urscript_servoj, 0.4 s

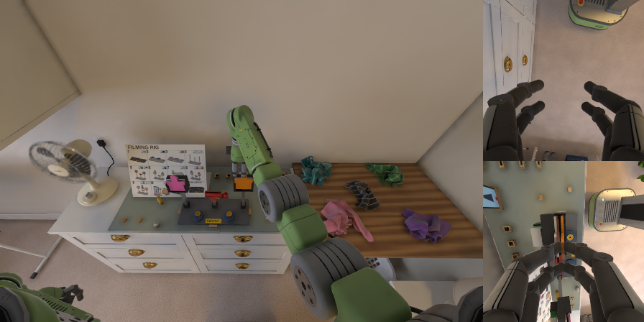R joints -19 52 26 26 130 137 -31, 639 10 306, -8 2 -100, -100 2 8, 0, tips 18 -7 146, 18 6 146, -18 6 145, -18 -4 146. L joints 72 6 2 107 115 154 52, 196 550 138, 0 0 -100, -99 -16 0, 59, tips 18 38 146, 18 -37 147, -18 -37 147, -18 37 147. Torso joints 837. Base. Camera 116 3 888, 72 0 -70, 0 -100 0
servoj([-0.3356, 0.9051, 0.4557, 0.4543, 2.2774, 2.3989, -0.5359]) # right
rq_move(255) # right
set_thumb([0.018, -0.007, 0.146]) # right
set_index([0.018, 0.006, 0.146]) # right
set_middle([-0.018, 0.006, 0.145]) # right
set_ring([-0.018, -0.004, 0.146]) # right
servoj([1.2599, 0.1079, 0.0327, 1.8661, 2.0037, 2.6903, 0.9071]) # left
rq_move(137) # left
set_thumb([0.018, 0.038, 0.146]) # left
set_index([0.018, -0.037, 0.147]) # left
set_middle([-0.018, -0.037, 0.147]) # left
set_ring([-0.018, 0.037, 0.147]) # left
set_torso([0.837])
set_base([0.000, 0.000, 0.0000])

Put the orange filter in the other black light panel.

servoj([-0.3635, 0.7082, 0.6072, 0.5710, 2.2202, 2.4225, -0.5357]) # right
set_thumb([0.018, 0.013, 0.134]) # right
set_index([0.018, -0.024, 0.127]) # right
set_middle([-0.018, -0.022, 0.128]) # right
set_ring([-0.018, 0.025, 0.127]) # right
servoj([1.2586, 0.1083, 0.0321, 1.8657, 2.0041, 2.6892, 0.9090]) # left
set_middle([-0.018, -0.038, 0.147]) # left
set_ring([-0.018, 0.038, 0.147]) # left
set_base([0.000, 0.000, 0.0001])
